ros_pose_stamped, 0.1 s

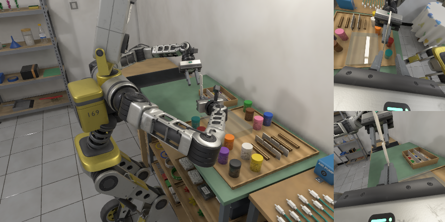R 435 -118 173, 30 94 -16, 95 -31 1, 2. L 446 -26 218, -28 -76 -59, -94 34 0, 34. Base. Camera -177 -917 705, 40 76 -51, 87 -49 -5
right_pose: {position: {x: 0.4348, y: -0.1181, z: 0.1734}, orientation: {x: -0.614, y: -0.451, z: -0.526, w: 0.378}}
right_gripper: {position: 0.0019}
left_pose: {position: {x: 0.4457, y: -0.0262, z: 0.2184}, orientation: {x: 0.512, y: -0.728, z: 0.260, w: 0.374}}
left_gripper: {position: 0.0344}
base: {forward: 0.0000, left: 0.0000, turn_left: 0.000}

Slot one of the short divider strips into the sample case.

right_pose: {position: {x: 0.4262, y: -0.0855, z: 0.1776}, orientation: {x: -0.582, y: -0.409, z: -0.576, w: 0.402}}
right_gripper: {position: 0.0000}
left_pose: {position: {x: 0.4455, y: -0.0260, z: 0.2192}, orientation: {x: 0.511, y: -0.729, z: 0.262, w: 0.373}}
